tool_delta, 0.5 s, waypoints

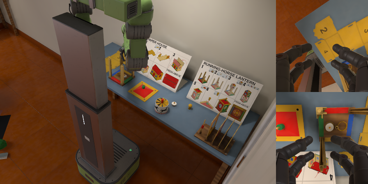R -36 957 1390, 0 100 1, -77 -1 64, 33, tips 18 -25 146, 18 25 146, -18 25 146, -18 -25 146. L -374 879 1617, 0 100 0, 95 0 32, 39, tips 18 28 146, 18 -27 147, -18 -27 147, -18 27 147. Base. Camera 1160, 3 68 74, 100 -4 0

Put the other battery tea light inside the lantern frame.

R472313540501500500499t500500500i500500500m500500500r500500500 L499500500500500500501t500500500i500500500m500500500r500500500 B500500500
